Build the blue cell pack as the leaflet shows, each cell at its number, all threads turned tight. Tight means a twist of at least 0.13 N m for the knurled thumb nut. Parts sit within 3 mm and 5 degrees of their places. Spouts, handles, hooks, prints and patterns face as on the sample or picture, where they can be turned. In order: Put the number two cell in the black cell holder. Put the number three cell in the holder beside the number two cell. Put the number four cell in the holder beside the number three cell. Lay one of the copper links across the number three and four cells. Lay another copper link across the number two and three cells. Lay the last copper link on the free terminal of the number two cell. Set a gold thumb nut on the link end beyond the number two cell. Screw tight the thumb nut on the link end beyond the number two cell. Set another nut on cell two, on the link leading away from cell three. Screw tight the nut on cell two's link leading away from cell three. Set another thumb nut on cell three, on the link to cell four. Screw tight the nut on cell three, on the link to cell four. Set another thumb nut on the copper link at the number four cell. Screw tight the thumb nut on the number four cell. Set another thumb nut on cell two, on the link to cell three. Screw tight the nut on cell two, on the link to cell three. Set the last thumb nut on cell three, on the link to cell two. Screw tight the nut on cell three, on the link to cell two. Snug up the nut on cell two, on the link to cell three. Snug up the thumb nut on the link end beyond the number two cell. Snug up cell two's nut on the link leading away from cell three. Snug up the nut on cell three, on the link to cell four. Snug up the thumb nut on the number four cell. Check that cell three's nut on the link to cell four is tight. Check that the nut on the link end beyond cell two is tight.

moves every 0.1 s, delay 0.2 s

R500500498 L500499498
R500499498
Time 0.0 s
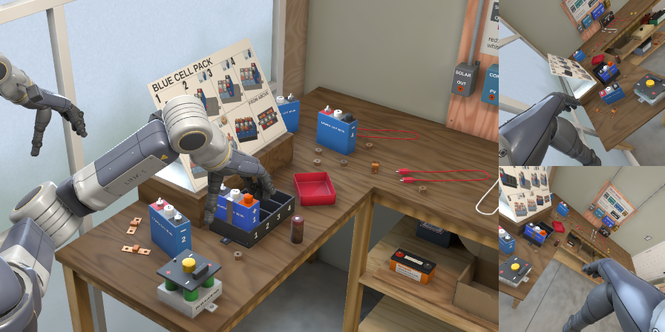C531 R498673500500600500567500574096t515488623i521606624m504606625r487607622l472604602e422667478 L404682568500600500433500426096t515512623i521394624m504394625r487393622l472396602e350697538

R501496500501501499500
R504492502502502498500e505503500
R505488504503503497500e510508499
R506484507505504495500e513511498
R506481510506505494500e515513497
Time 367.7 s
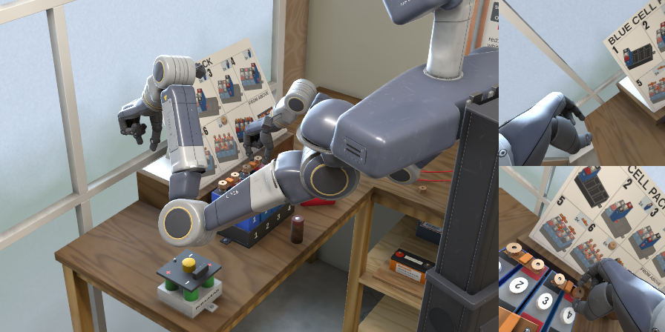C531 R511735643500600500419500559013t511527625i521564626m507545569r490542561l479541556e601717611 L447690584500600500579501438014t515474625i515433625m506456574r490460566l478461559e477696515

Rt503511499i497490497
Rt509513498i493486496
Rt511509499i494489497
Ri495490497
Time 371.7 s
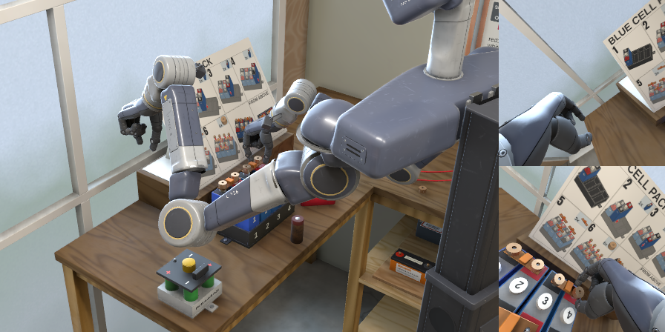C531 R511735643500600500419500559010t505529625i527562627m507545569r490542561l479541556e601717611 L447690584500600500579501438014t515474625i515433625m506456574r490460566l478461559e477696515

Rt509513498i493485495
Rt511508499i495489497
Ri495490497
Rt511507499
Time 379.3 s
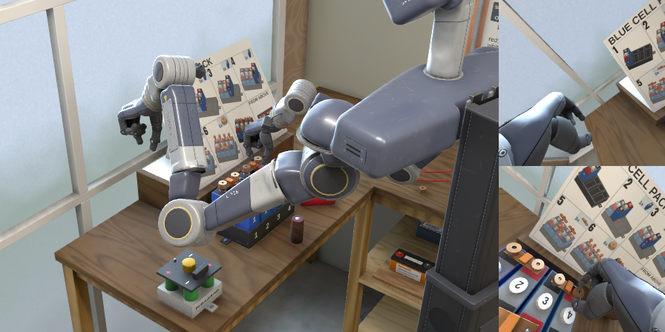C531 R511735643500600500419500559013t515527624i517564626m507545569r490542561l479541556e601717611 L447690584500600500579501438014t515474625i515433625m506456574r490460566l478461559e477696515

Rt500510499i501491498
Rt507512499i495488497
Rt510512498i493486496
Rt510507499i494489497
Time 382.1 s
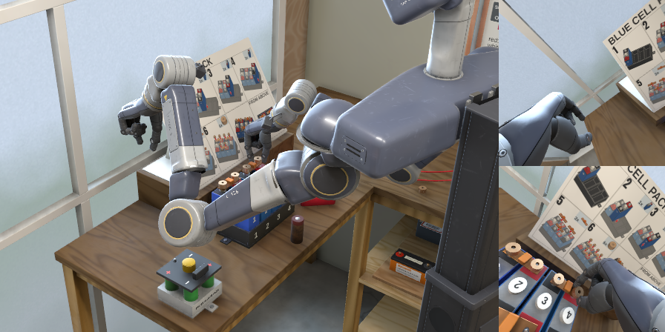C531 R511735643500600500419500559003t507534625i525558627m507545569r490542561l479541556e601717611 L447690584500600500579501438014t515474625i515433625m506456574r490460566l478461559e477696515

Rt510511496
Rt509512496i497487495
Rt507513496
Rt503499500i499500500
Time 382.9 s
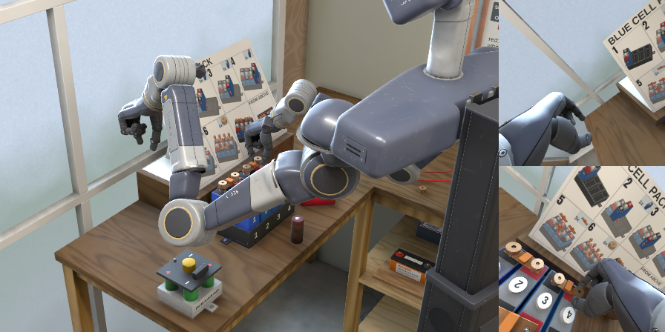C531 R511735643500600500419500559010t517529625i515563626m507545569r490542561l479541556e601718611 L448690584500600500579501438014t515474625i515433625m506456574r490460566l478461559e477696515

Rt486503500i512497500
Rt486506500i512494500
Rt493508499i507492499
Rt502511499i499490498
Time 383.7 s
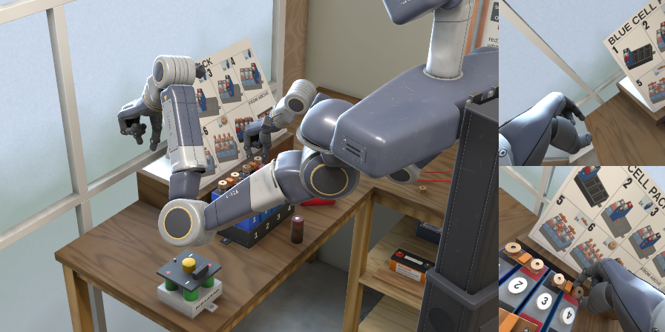C531 R511735643500600500419500559000t504536624i527556626m507545569r490542561l479541556e601717611 L447690584500600500579501438014t515474625i515433625m506456574r490460566l478461559e477696515

Rt511507498i494490496
Rt511508498
Rt512509497i495489495
Ri495488495
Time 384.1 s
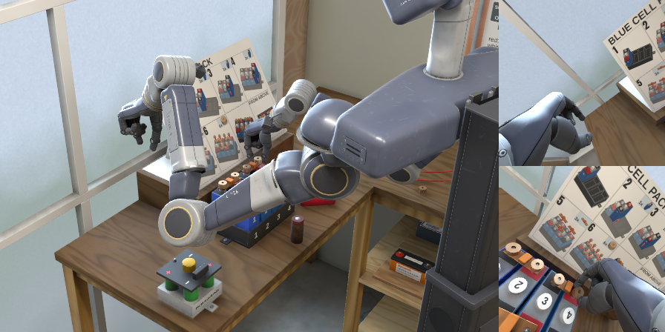C531 R511735643500600500419500559002t507534625i524558626m507545569r490542561l479541556e601717611 L447690584500600500579501438014t515474625i515433625m506456574r490460566l478461559e477696515

Rt511512496i495488495
Rt510513496
hold
Rt503498500i499502500
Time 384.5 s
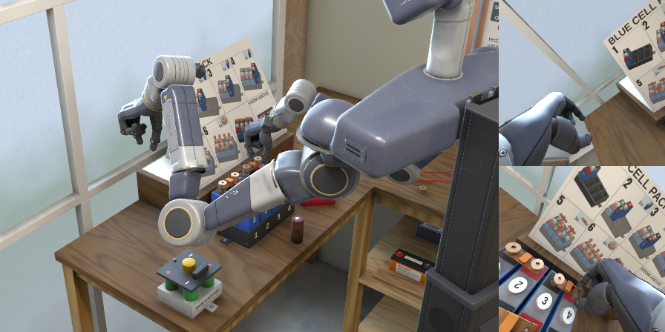C531 R511735643500600500419500559007t513531625i517560626m507545569r490542561l479541556e601717611 L447690584500600500579501438014t515474625i515433625m506456574r490460566l478461559e477696515

Rt502495500i500504500
Rt499495500
Rt494497500i505502500
Rt488502500i510498500
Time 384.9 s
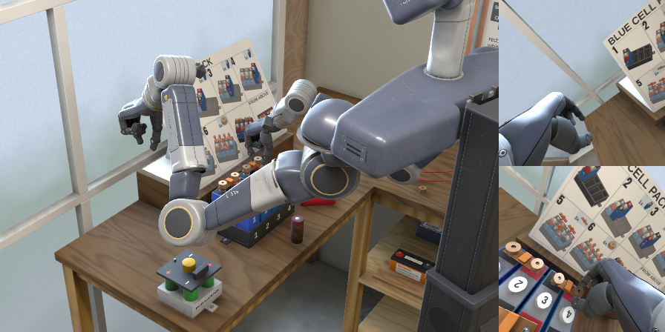C531 R512735643500600500419500559010t517529625i515563626m507545569r490542561l479541556e602717611 L448690584500600500579501438014t515474625i515433625m506456574r490460566l478461559e477696515

Rt486506500i513495500
Rt490507499i509493499
Rt498509499i502491499
Rt506511498i496488497
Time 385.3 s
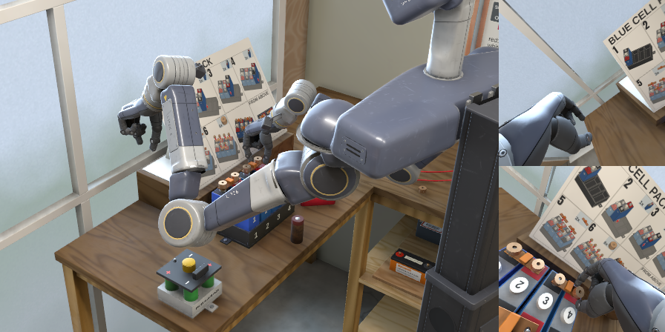C531 R511735642500600500419500559009t504529625i527561626m507545569r490542561l479541556e601717611 L447690584500600500579501438014t515474625i515433625m506456574r490460566l478461559e477696515

Rt510513498i494486496
Rt511507500i495489497
Rt511507499i495490496
Ri494490496
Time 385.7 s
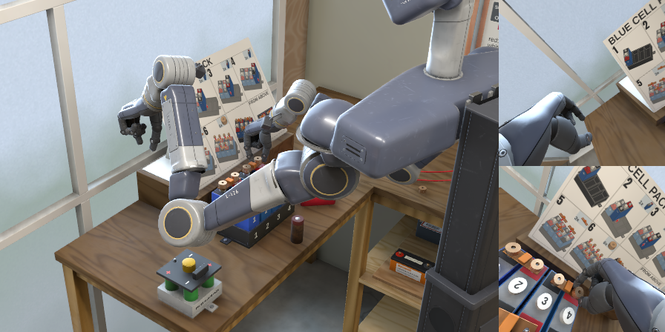C531 R511735643500600500419500559000t504536624i527556626m507545569r490542561l479541556e601717611 L447690584500600500579501438014t515474625i515433625m506456574r490460566l478461559e477696515

Rt510508497
Rt510509497i494489495
Rt510510496i494488495
Rt510511496
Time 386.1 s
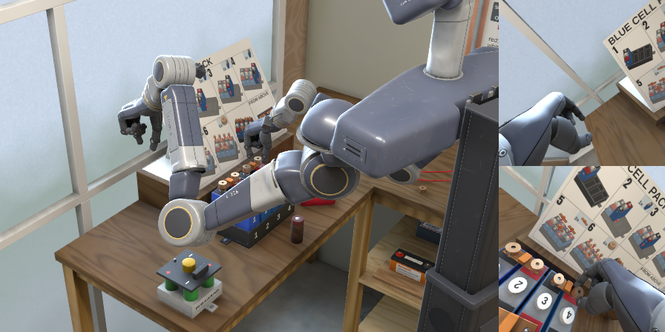C531 R511735643500600500419500559004t508533625i524559627m507545569r490542561l479541556e601717611 L447690584500600500579501438014t515474625i515433625m506456574r490460566l478461559e477696515

Rt509513496i497487495
Ri499487496
Rt502499500i498501500
Rt502496500i499504500
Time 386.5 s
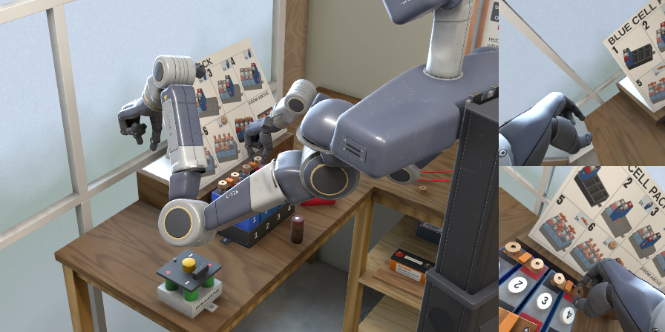C531 R511735643500600500419500559007t515531625i516560626m507545569r490542561l479541556e601718611 L447690584500600500579501438014t515474625i515433625m506456574r490460566l478461559e477696515

Rt501495500
Rt497496500i503502500
Rt490500500i509500500
Rt486504500i513496500
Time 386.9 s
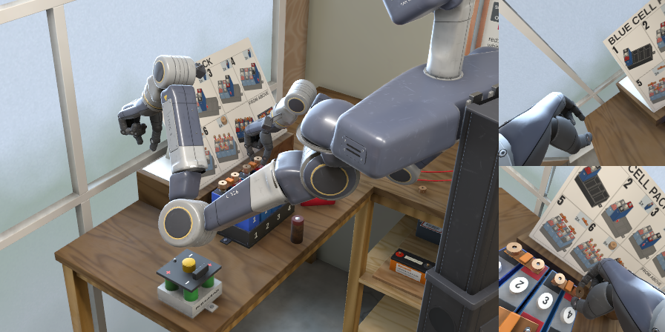C531 R511735642500600500419500559012t517527625i515564626m507545569r490542561l479541556e601718611 L447690584500600500579501438014t515474625i515433625m506456574r490460566l478461559e477696515

Rt487506500i512494500
Rt494508500i505492499
Rt503511499i498490498
Rt509513498i493486496
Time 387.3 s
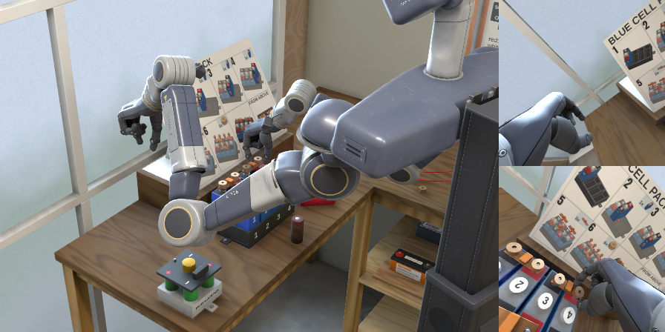C531 R511735643500600500419500559007t503530625i529560627m507545569r490542561l479541556e601717611 L447690584500600500579501438014t515474625i515433625m506456574r490460566l478461559e477696515

Rt511508499
hold
Rt510507499i495490496
Rt510507498i494490496
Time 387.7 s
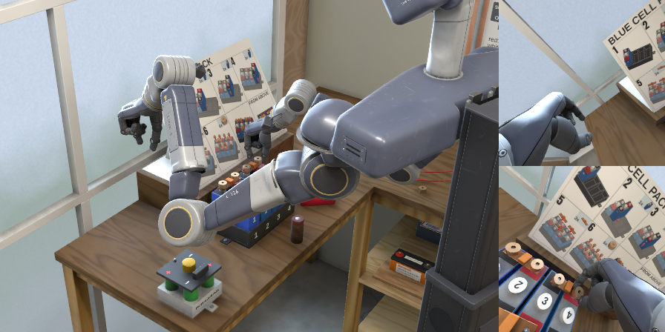C531 R511735643500600500420500559000t505536625i527556626m507545569r490542561l479541556e601717611 L447690584500600500579501438014t515474625i515433625m506456574r490460566l478461559e477696515

Rt511508497i494490495
Rt512509496i494489495
Ri495488495
Rt511512496
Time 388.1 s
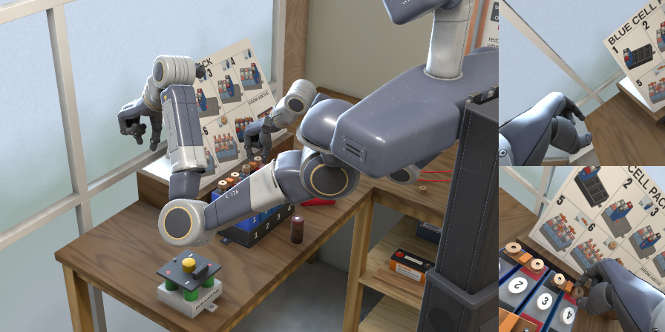C531 R511735643500600500419500559004t508533625i522559626m507545569r490542561l479541556e601717611 L447690584500600500579501438014t515474625i515433625m506456574r490460566l478461559e477696515

hold
Rt504500500i498500500
Rt503498500i499503500
Rt502496500i499504500
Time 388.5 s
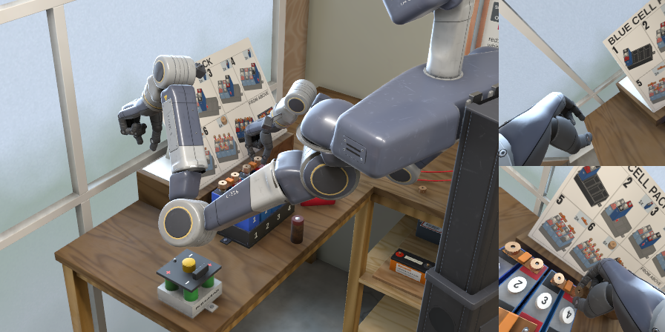C531 R511735643500600500419500559007t515531625i516560626m507545569r490542561l479541556e602718611 L448690584500600500579501438014t515474625i515433625m506456574r490460566l478461559e477696515

Rt499497500i501503500
Rt493498500i507501500
R501500500t487502500i511497500
Rt486506500i513494500
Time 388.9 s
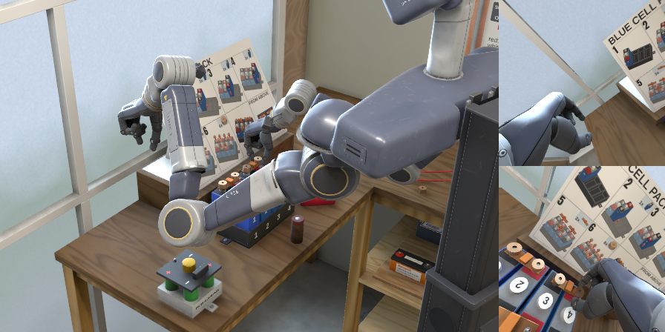C531 R511735642500600500419500559013t516527625i516564626m507545569r490542561l479541556e601718611 L447690584500600500579501438014t515474625i515433625m506456574r490460566l478461559e477696515

Rt491508499i508493499
Rt500510499i501491498
Rt508512499i495487497
Rt510512499i493485496
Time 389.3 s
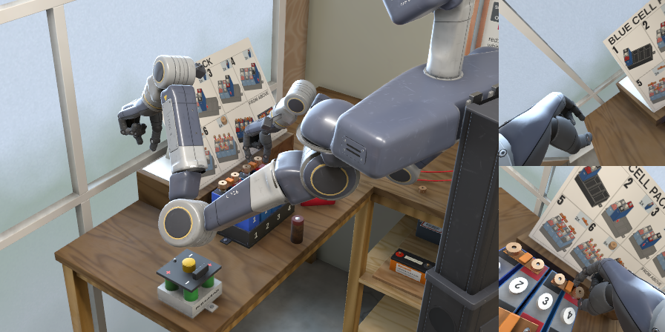C531 R511735643500600500419500559007t502531625i529560627m507545569r490542561l479541556e601717611 L447690584500600500579501438014t515474625i515433625m506456574r490460566l478461559e477696515

Rt511507499i494490497
Rt511507499
Rt511507498i494490495
Rt512508497
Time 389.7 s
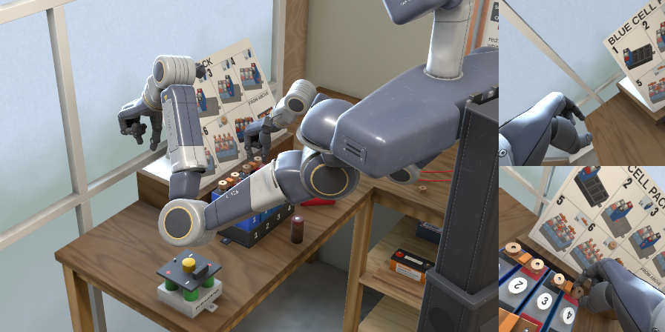C531 R511735643500600500419500559000t504536625i526557627m507545569r490542561l479541556e601717611 L447690584500600500579501438014t515474625i515433625m506456574r490460566l478461559e477696515

Rt511510497i494489495
Rt511511496
Rt510512496i496487495
Ri498487496
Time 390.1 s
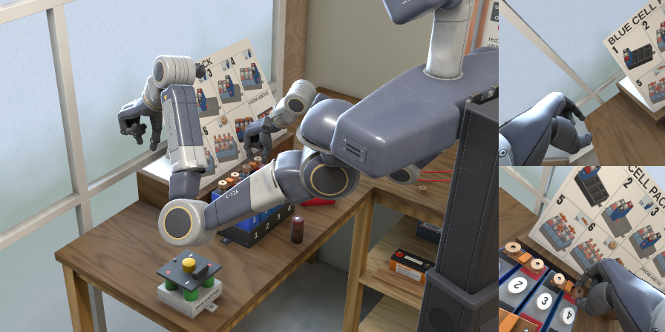C531 R511735643500600500419500559005t510532625i521560626m507545569r490542561l479541556e601718611 L447690584500600500579501438014t515474625i515433625m506456574r490460566l478461559e477696515

Rt507513496
Rt502498500i498501500
Rt502495500i499504500
Rt500495500
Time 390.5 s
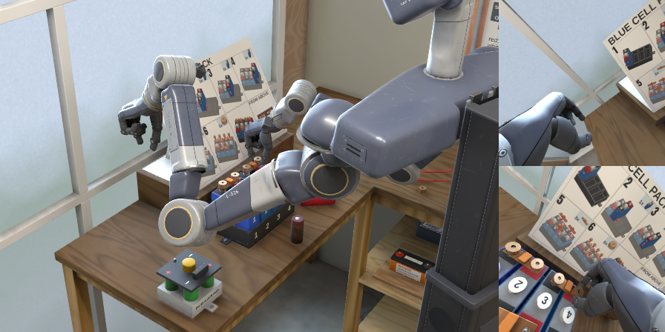C531 R511735643500600500419500559007t516531625i516561626m507545569r490542561l479541556e601718611 L448690584500600500579501438014t515474625i515433625m506456574r490460566l478461559e477696515

Rt495497500i504502500
Rt489501500i510499500
Rt486505500i513496500
Rt489507499i510494499
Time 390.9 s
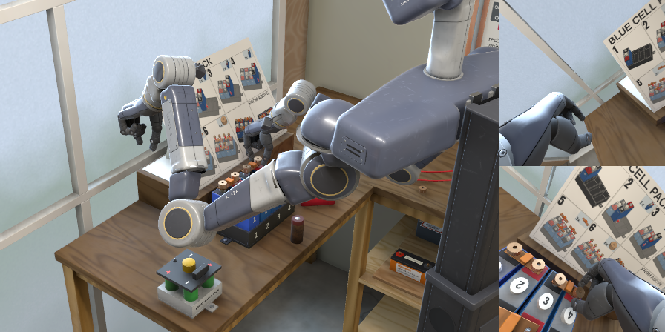C531 R511735642500600500419500559013t516526625i516564626m507545569r490542561l479541556e601718611 L447690584500600500579501438014t515474625i515433625m506456574r490460566l478461559e477696515

Rt496509500i503492499
Rt505511499i497489497
Rt509513499i493485496
Rt511508499i495490497
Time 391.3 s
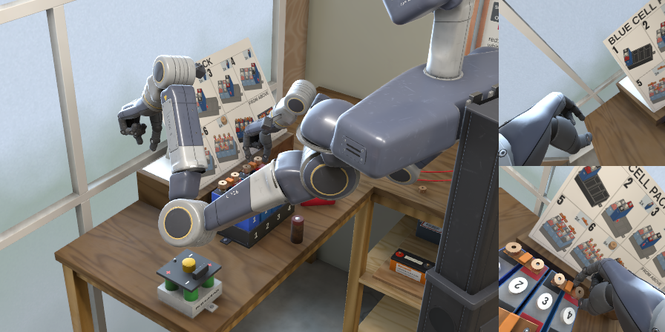C531 R511735643500600500419500559005t502533624i529560626m507545569r490542561l479541556e601717611 L447690584500600500579501438014t515474625i515433625m506456574r490460566l478461559e477696515

Ri495490497
Rt510507498i495491496
Rt511508498
Rt511509497i494490495
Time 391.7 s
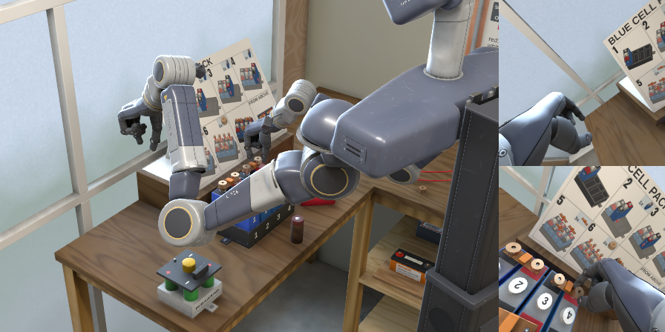C531 R511735643500600500419500559000t506535625i526557626m507545569r490542561l479541556e601717611 L447690584500600500579501438014t515474625i515433625m506456574r490460566l478461559e477696515

Rt512510496
Ri495488495
Rt510512496i497487496
Rt509513496
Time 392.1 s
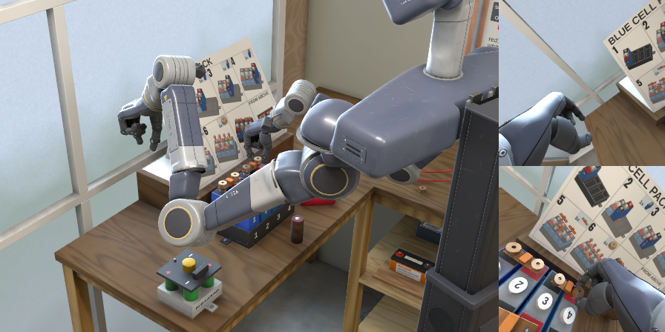C531 R511735643500600500419500559006t510532625i520560626m507545569r490542561l479541556e601718611 L447690584500600500579501438014t515474625i515433625m506456574r490460566l478461559e477696515

Rt504500500i499500500
Rt502497500i499503500
Rt501495500i500504500
Rt498496500i502503500
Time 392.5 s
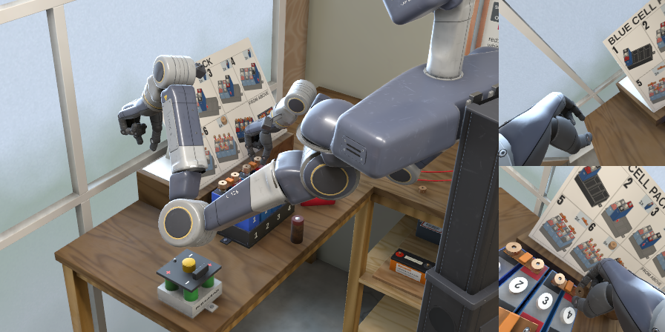C531 R511735643500600500419500559008t517530625i515561626m507545569r490542561l479541556e601718611 L448690584500600500579501438014t515474625i515433625m506456574r490460566l478461559e477696515

Rt492499500i508501500
Rt486504500i512497500
Rt486507500i512494500
Rt493508499i507493499
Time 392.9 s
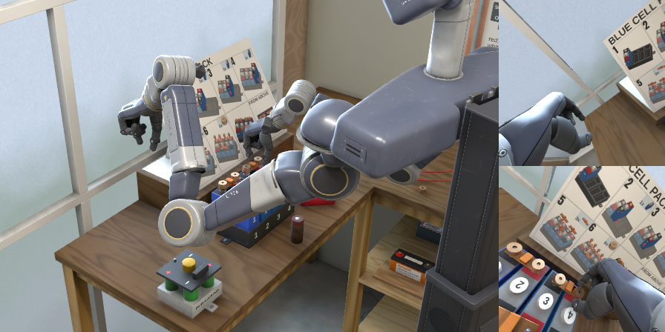C531 R511735642500600500419500559013t513526625i520564626m507545569r490542561l479541556e601718611 L447690584500600500579501438014t515474625i515433625m506456574r490460566l478461559e477696515

Rt502510499i499490498
Rt509512498i494486496
Rt510512498i493485495
Rt510508499i494490497
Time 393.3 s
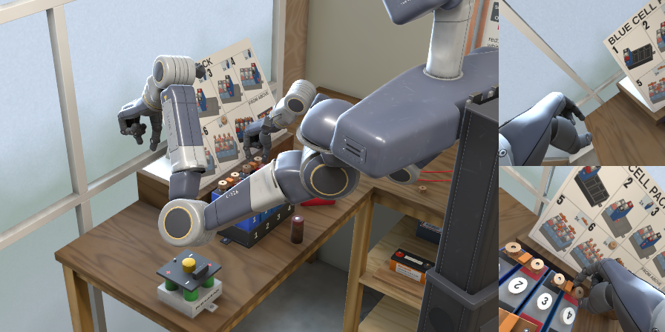C531 R511735643500600500420500559001t504535624i528557626m507545569r490542561l479541556e601717611 L447690584500600500579500438014t515474625i515433625m506456574r490460566l478461559e477696515

Rt510507499
Rt511508498i495490496
Rt511509497i495490495
Rt512510497i495489495
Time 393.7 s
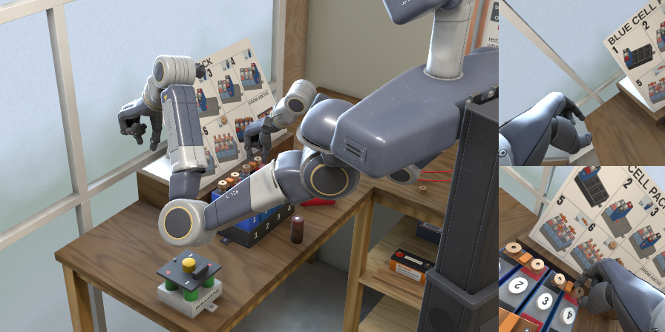C531 R511735643500600500419500559002t506534625i525557627m507545569r490542561l479541556e601718611 L447690584500600500579501438014t515474625i515433625m506456574r490460566l478461559e477696515

Ri495489495
Rt512512496i496488495
Ri497487496
hold
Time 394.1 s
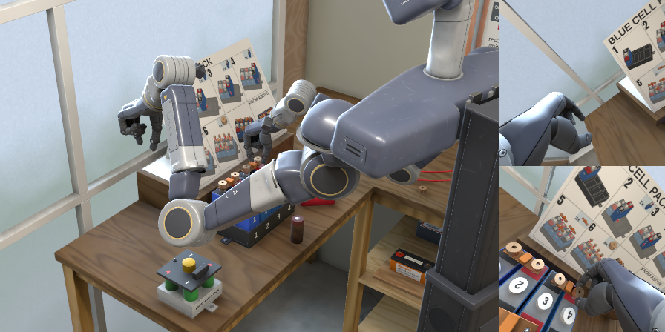C531 R511735643500600500419500559006t510532625i520560626m507545569r490542561l479541556e601718611 L447690584500600500579501438014t515474625i515433625m506456574r490460566l478461559e477696515

Rt503498500i498502500
Rt502495500i499504500
Rt500495500
Rt494497500i505502500
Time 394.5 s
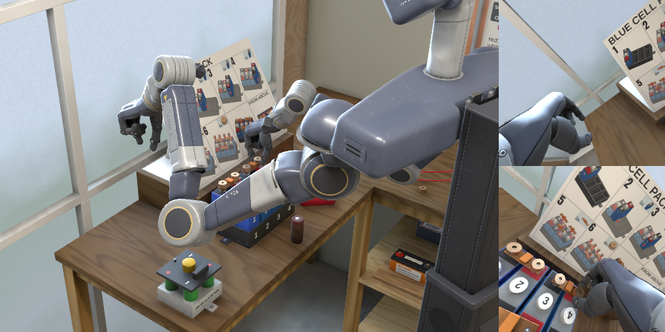C531 R511735643500600500419500559007t516531625i515561626m507545569r490542561l479541556e601718611 L447690584500600500579501438014t515474625i515433625m506456574r490460566l478461559e477696515

Rt488502500i511499500
Rt486506500i514495500
Rt490508499i509493499
Rt498509499i502491498
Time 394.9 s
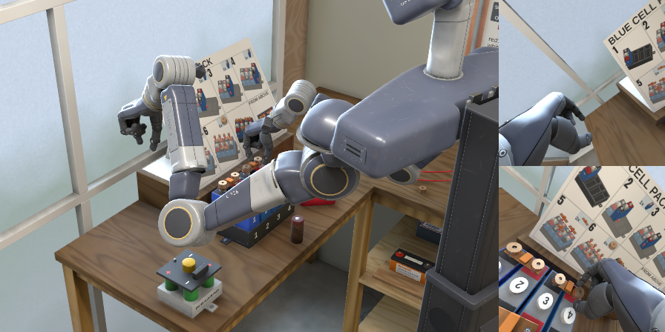C531 R511735642500600500419500559012t509527625i523564626m507545569r490542561l479541556e601718611 L447690584500600500579501438014t515474625i515433625m506456574r490460566l478461559e477696515

Rt506511499i495488497
Rt510512499i493485496
Rt511508499i495490497
hold
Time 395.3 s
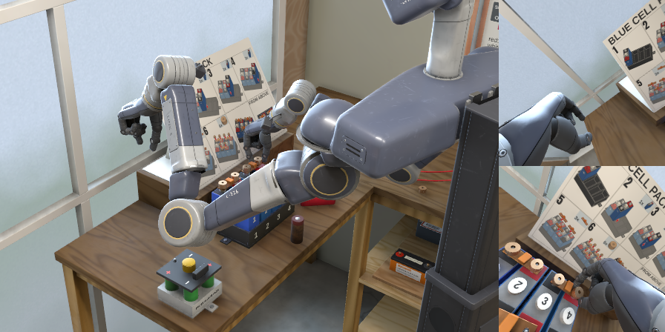C531 R511735643500600500420500559000t504535624i527556626m507545569r490542561l479541556e601717611 L447690584500600500579500438014t515474625i515433625m506456574r490460566l478461559e477696515

Ri495490496
Rt511508498
Ri495490496
R502500499t512509497i495490495
hold
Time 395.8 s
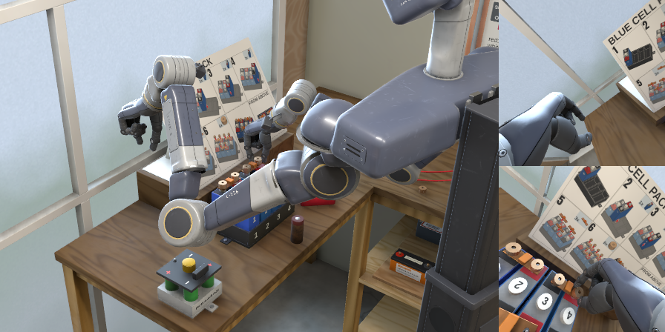C531 R511735643500600500419500559001t505535624i525557626m507545569r490542561l479541556e601717611 L447690584500600500579501438014t515474625i515433625m506456574r490460566l478461559e477696515

Rt512510497i496489495
Ri497489496
Rt506497500i498502500
Rt505495500i500504500
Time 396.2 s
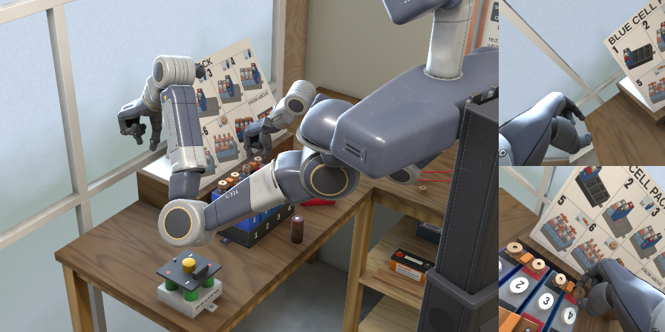C531 R511735642500600500419500559004t507533624i520559626m507545569r490542561l479541556e601718611 L447690584500600500579501438014t515474625i515433625m506456574r490460566l478461559e477696515

Rt503495500i501505500
Rt498497500i504502500
Rt493501500i507499500
Rt490504500i509496500
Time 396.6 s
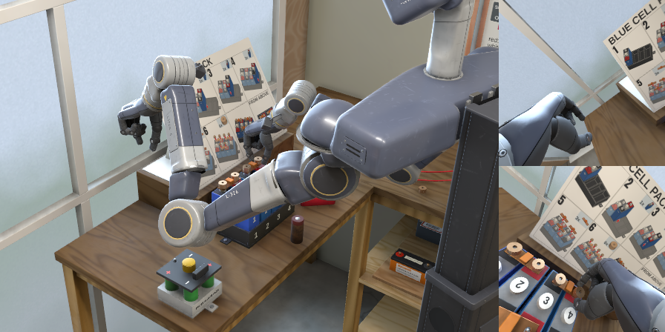C531 R511735642500600500419500559011t512528624i519563626m507545569r490542561l479541556e602718611 L447690584500600500579501438014t515474625i515433625m506456574r490460566l478461559e477696515

Rt491506500i508495500
Rt497507500i503493499
Rt505510500i497490498
Rt510512499i493485496
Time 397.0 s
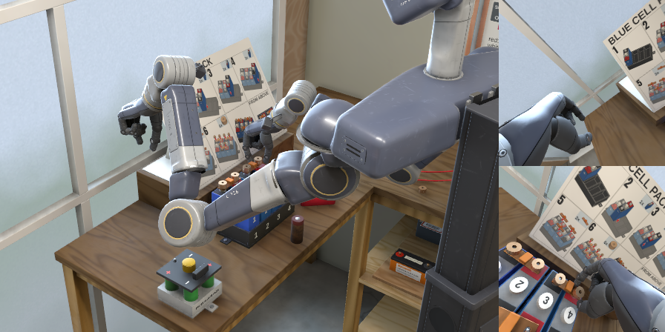C531 R511735643500600500419500559008t503530624i528561626m507545569r490542561l479541556e602718611 L447690584500600500579501438014t515474625i515433625m506456574r490460566l478461559e477696515

Rt511508500i493488497
Rt510507499
hold
Rt510507499i496490496
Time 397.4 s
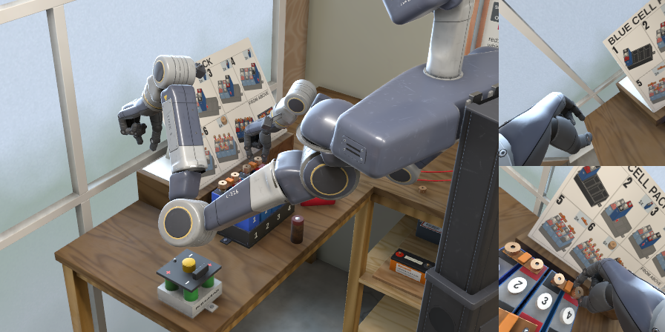C531 R511735643500600500420500559000t504536625i527557626m507545569r490542561l479541556e601718611 L447690584500600500579501438014t515474625i515433625m506456574r490460566l478461559e477696515

Rt511507499
Ri496490496
Rt511508498
Ri496490496
Rt512508498
Rt503497500i499500499
Rt502495501i501502500
Rt501493501i503504500
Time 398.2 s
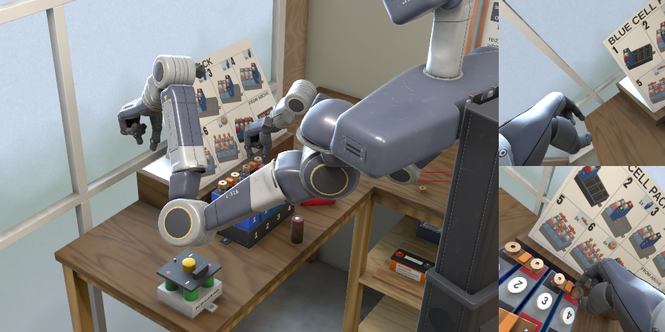C531 R511735643500600500419500559001t505536624i523558626m507545569r490542561l479541556e602718611 L447690584500600500579501438014t515474625i515433625m506456574r490460566l478461559e477696515

Rt500496501i503502500
Rt497499500i504500500
Rt496502500i504498500
Rt495504500i504496500
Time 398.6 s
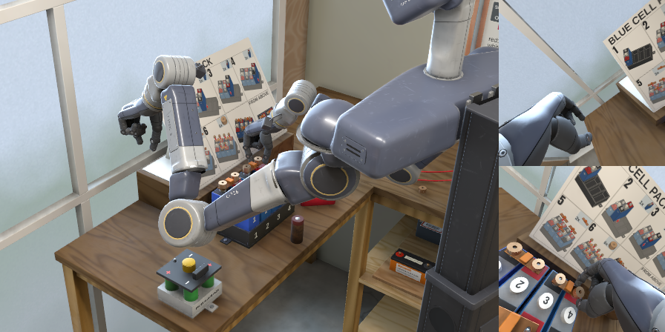C531 R511735642500600500419500559009t506529625i525562626m507545569r490542561l479541556e601718611 L448690584500600500579501438014t515474625i515433625m506456574r490460566l478461559e477696515

Rt498505500i502495499
Rt503508499i497492498
Rt509511498i494487496
Rt510512498i492485495
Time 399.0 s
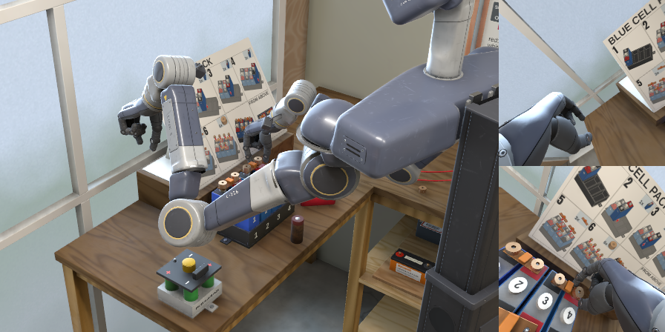C531 R511735643500600500420500559006t501532625i530560627m507545569r490542561l479541556e601718611 L447690584500600500579500438014t515474625i515433625m506456574r490460566l478461559e477696515

Rt511506500i495490497
Rt510506500i495490497
hold
Rt510506499
Ri496490496
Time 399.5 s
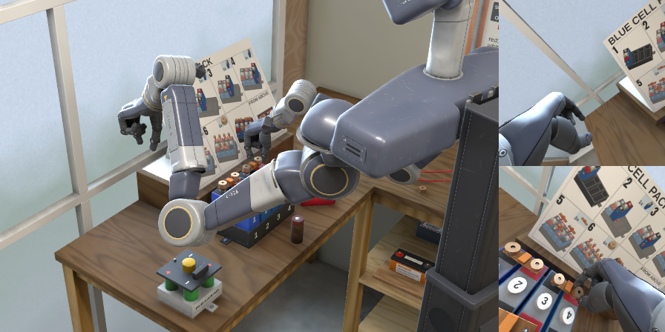C531 R511735643500600500419500559000t505536625i526557627m507545569r490542561l479541556e601718611 L448690584500600500579501438014t515474625i515433625m506456574r490460566l478461559e477696515

hold
Rt511507499
Ri496490496
hold
Rt501497500i501500499
Rt499494500i503502499
hold
Rt499497500i503501500
